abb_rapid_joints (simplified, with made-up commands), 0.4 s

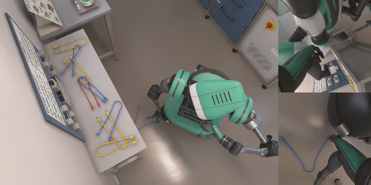R joints 34 33 -89 53 -9 -27 -32, 250 -335 109, 51 -56 -66, -39 53 -75, 96, tips 15 -36 106, 21 130 107, 4 130 108, -12 131 104, -30 123 86. L joints 78 62 -27 137 -37 58 60, 385 18 910, 35 -89 -30, 93 37 0, 14, tips 18 -26 106, 17 -68 108, 6 -43 74, -10 -40 66, -21 -39 60. Torso joints 22. Base. Camera 761 -168 2209, -32 -18 -93, -43 90 -2
T_ROB_R: MoveAbsJ [34.2,33.2,-89.4,53.1,-9.0,-27.3,-31.8], v10, fine, tool0;
T_ROB_R: g_MoveTo 96.0;
T_ROB_R: Set_thumb [14.7,-36.3,106.3];
T_ROB_R: Set_index [20.9,130.1,106.5];
T_ROB_R: Set_middle [3.7,130.0,107.8];
T_ROB_R: Set_ring [-12.3,130.6,104.5];
T_ROB_R: Set_little [-29.9,122.8,86.1];
T_ROB_L: MoveAbsJ [78.1,61.5,-27.5,136.8,-37.2,58.4,60.3], v10, fine, tool0;
T_ROB_L: g_MoveTo 14.3;
T_ROB_L: Set_thumb [17.6,-26.3,106.1];
T_ROB_L: Set_index [17.4,-67.7,107.5];
T_ROB_L: Set_middle [6.4,-43.5,74.3];
T_ROB_L: Set_ring [-9.7,-40.2,66.0];
T_ROB_L: Set_little [-21.5,-39.0,59.8];
Set_torso [21.9];
Set_base [0.0,0.0,0.0];

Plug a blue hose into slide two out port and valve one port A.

T_ROB_R: MoveAbsJ [34.2,33.2,-89.4,53.1,-9.2,-27.3,-31.7], v50, fine, tool0;
T_ROB_R: Set_thumb [14.2,-36.6,106.6];
T_ROB_R: Set_index [21.1,130.7,106.4];
T_ROB_R: Set_little [-30.7,125.1,82.3];
T_ROB_L: MoveAbsJ [78.2,61.5,-27.6,136.8,-37.3,58.4,60.4], v40, fine, tool0;
T_ROB_L: g_MoveTo 14.2;
T_ROB_L: Set_thumb [17.6,-26.2,106.1];
T_ROB_L: Set_middle [6.4,-42.8,74.4];
T_ROB_L: Set_ring [-9.7,-39.6,66.1];
T_ROB_L: Set_little [-21.1,-39.0,59.1];
Set_base [2.1,2.1,2.0];
